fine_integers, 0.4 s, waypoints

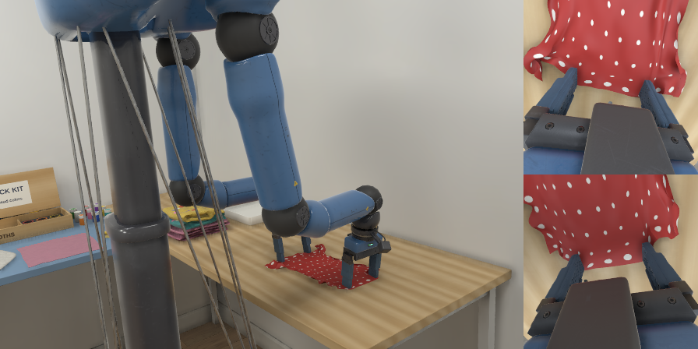R 438 -45 815, -2 14 -99, 99 13 0, 88. L 383 216 815, 2 -14 -99, -99 -13 0, 93. Base. Camera -304 -1041 1368, 42 88 -20, 89 -44 -7
43820,-4533,81489,-20034,-22728,-1441,8756,38300,21611,81476,22941,-20068,1595,9276,0,0,0

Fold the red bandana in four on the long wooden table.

43820,-4533,82689,-20022,-22735,-1435,8058,38212,21431,82676,22949,-20043,1673,8873,5,-21,-5
